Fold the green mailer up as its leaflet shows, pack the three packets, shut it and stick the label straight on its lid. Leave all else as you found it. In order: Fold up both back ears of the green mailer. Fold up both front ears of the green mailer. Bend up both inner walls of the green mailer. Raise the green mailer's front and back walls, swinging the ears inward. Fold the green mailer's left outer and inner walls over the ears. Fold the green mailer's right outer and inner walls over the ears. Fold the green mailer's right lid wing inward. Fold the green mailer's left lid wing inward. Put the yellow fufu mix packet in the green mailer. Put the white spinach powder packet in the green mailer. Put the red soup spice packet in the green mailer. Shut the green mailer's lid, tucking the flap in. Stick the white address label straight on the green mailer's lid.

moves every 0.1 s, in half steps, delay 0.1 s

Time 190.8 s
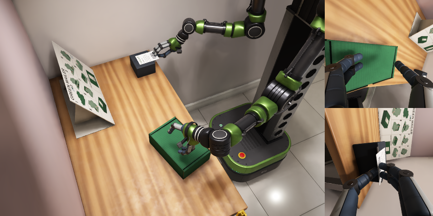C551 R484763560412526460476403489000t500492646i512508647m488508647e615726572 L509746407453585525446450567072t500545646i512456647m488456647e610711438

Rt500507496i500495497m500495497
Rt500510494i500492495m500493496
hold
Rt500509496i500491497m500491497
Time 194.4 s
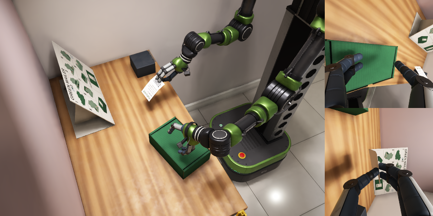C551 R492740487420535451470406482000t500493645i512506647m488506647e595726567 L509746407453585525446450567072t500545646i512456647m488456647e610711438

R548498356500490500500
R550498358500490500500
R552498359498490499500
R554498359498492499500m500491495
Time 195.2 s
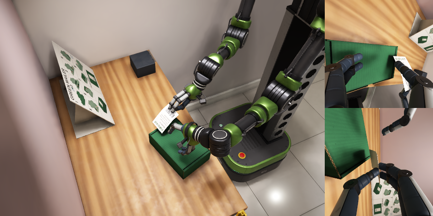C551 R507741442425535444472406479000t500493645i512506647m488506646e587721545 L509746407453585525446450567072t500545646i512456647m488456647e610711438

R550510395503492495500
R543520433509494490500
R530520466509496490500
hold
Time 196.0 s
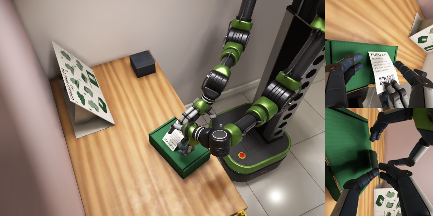C551 R515744425429541443469409474000t500493645i512506647m488506646e585715531 L509746407453585525446450567072t500545646i512456647m488456647e610711438

R501500502
R501508502
R501520502500498500500 L498498506
R507532506503498495500 L489500518
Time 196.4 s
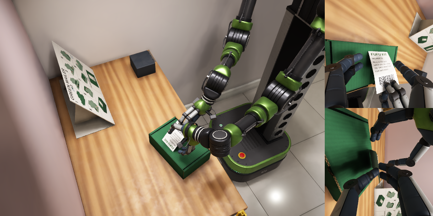C551 R515745425429541443468409474000t500493645i512506647m488506646e585715531 L509746407453585525446450567072t500545646i512456647m488456647e610711438

R512542509507498489500 L476504535
R515548514512500485500 L467506547
R517550515515500481500 L461510552
R515544514516500479500 L464520549
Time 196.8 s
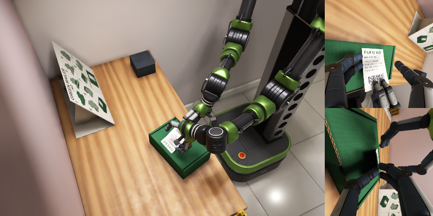C551 R517751426432547444464412470000t500493645i512506647m488506646e584715531 L505746412453585525446450567072t500545646i512456647m488456647e609711440

R513536512515500481500 L470532542
R508524508 L480538530
L491538518
L497532510
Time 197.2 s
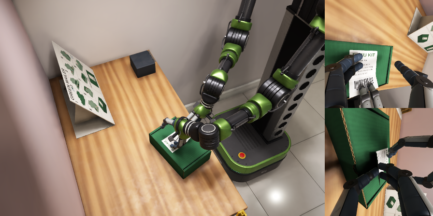C551 R519757427436556448456417464000t500493645i512506647m488506646e583713529 L500751418453585525446450567072t500545646i512456647m488456647e607711442

R503500503 L501526504
L501518502
Rt500506497i500493497m500494497 L501518504
R498494499t500502499i500498499m500498499 L499516504m500497501
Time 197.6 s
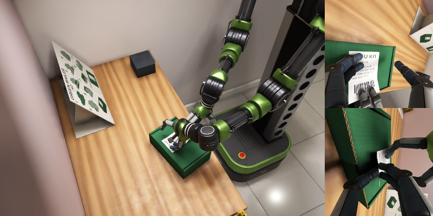C551 R519757427436557448456418464000t500493645i512506647m488506646e583713529 L500754418453585525446450568070t500545646i512456647m488459646e606711442

R493488496t500499500i500501500m500501500 Lm500494501
R491484496t500498500i500502500m500502500 Lm500493502
R491484496t500497500i500503500m500504500 Lm500491502
R498486499t500496500i500504500m500505500 Lm500490502
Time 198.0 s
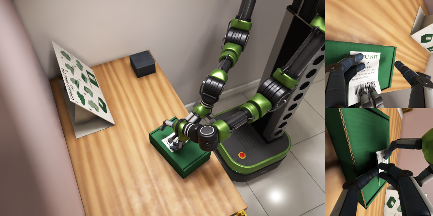C551 R518756427436557448456418464000t500492645i512508647m488507646e582712528 L500755418453585524446451568068t500545646i512458647m488462645e606711442

R505490505t500492500i500507500m500506500 L500512506i500497500m500488502
R517494515t500492501m500505501 Lm500487502
R525498521t500493501 Lm500486502
R532500527t500495500m500502500 Li500497500m500485502
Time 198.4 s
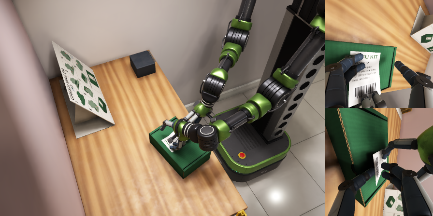C551 R519755427436557448456418464014t500483646i512514647m488513647e582713528 L500755418454585525445451568068t500545646i512458646m488462646e606711442

R537500531t500498499m500501500 Li500496501m500483502
R530498527t500500499 Li500495500m500480501
Rt500502499 Lm500479501
R511498511 Li500495500m500477501
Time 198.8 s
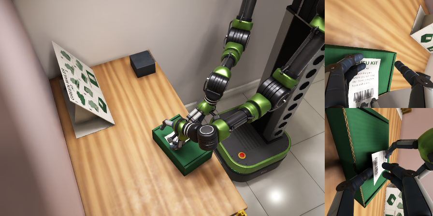C551 R523755430436557448456418464018t500479646i512515647m488515647e585715532 L500755418454585525445450567067t500545646i512458647m488463646e606711442

Rt500503499 Lm500476500
Rt500503499 Lm500475500
Lm500474500
Rt500502500 Lm500473499
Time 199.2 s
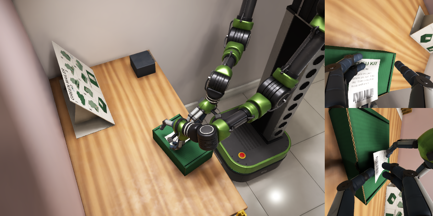C551 R524755432436557448456418464015t500483645i512515647m488515647e586716533 L500754418453585525445450567069t500545646i512456646m488462646e606711442

Lm500472499
R498502499 Lm500471498
R496502499 Lm500470498
Lm500468498
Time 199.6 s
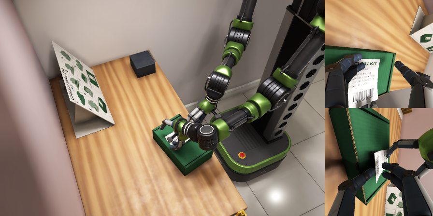C551 R524755432436557448456418464014t500484645i512515647m488515647e586716533 L500754418453585525445450567070t500545646i512455646m488461646e606711442

Li500499501
Lm500467497
Lm500466497
Lm500466496
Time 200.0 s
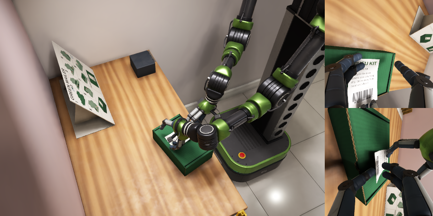C551 R524755432436557448456418464014t500484645i512515647m488515647e586716533 L500754418453585525445450567071t500545646i512454647m488460647e606711442

Li500501500m500465496
R501498502503502497500
R503492505507504489500 Lm500464495
R501482504512506485500
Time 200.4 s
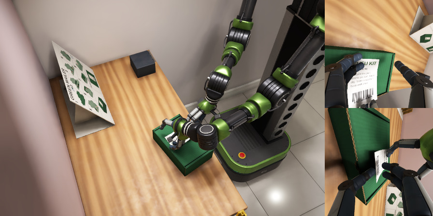C551 R524755432437558449455418464014t500484645i512515647m488515647e586716533 L500754418453585525445450567071t500545646i512455647m488459647e606711442

R494468500515508481500 Li500501500m500464495
R473472487513508483500 Lm500466495
R445492467
R429516454 Lm500466495
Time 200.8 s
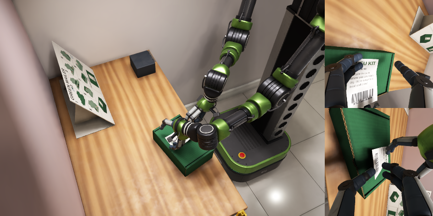C551 R523752432440566454448425460014t500484645i512515647m488515647e583713528 L500754418453585524445451568072t500545646i512455647m488457646e606711442

R428534450
R442538460
R461536475t500496502
R482528491t500493503
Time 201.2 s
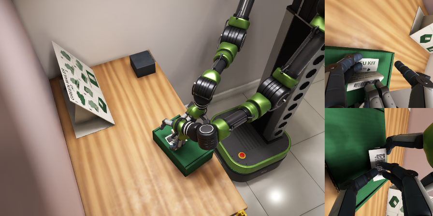C551 R513755425441568456445426460008t500490643i512515647m488515647e576705519 L500754418453585524445451568073t500545646i512455647m488455646e606711442

R503522505t500490504 Lm500469496
R523518516t500488505
R537516526t500486505
R547516533t500485505i500498499
